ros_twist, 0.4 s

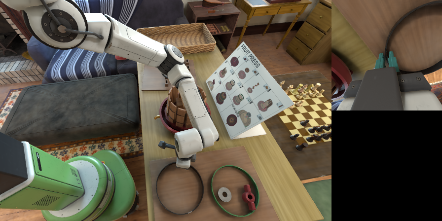R 489 -329 33, 0 0 -100, -69 -73 0, 15. Base. Camera 330 -452 705, 32 48 -82, 82 -57 -1

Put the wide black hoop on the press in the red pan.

twist: {linear: {x: -0.001, y: 0.000, z: -0.003}, angular: {x: 0.00, y: 0.00, z: 0.00}}
gripper: {position: 0.000}
cmd_vel: {linear: {x: 0.000, y: 0.000}, angular: {z: 0.000}}
